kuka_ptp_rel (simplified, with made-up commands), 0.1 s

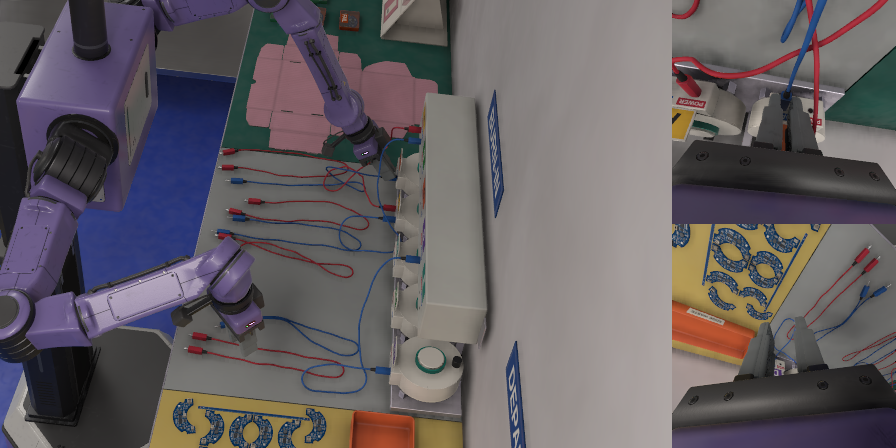R joints 148 108 44 123 -53 -120 22, 386 -417 1033, 14 12 -98, -65 76 0, 26. L joints 117 1 0 90 -3 9 -2, 633 255 867, 57 1 -82, 0 100 0, 11. Torso joints 800. Base. Camera 499 -1442 2329, 1 72 -70, 99 7 9

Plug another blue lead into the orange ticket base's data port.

R: PTP_REL {A1 -0.23, A2 0.69, A3 0.65, A4 0.45, A5 0.20, A6 -0.70, A7 0.27}
L: PTP_REL {A1 0.91, A2 -0.29, A3 -0.16, A4 1.44, A5 0.10, A6 0.19, A7 0.04}
L: GRIP(0.0)
SET_base({forward 0.3, left 0.0, turn_left -0.07})
